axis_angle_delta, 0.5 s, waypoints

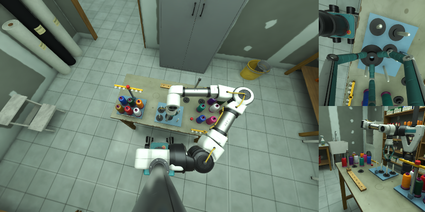R 331 -75 143, 0 0 -100, 91 -42 0, 26, tips 0 -19 199, 17 10 199, -16 10 199. Base. Camera 75 -5 1033, 36 2 -93, 3 -100 0

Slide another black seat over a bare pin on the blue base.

position: 0.1 -0.1 -6.3; gripper: 1.1; thumb: 0.0 1.9 -0.6; index: -2.3 -1.7 -1.0; middle: 2.3 -1.6 -1.0
base: 0.0 0.0 0.0
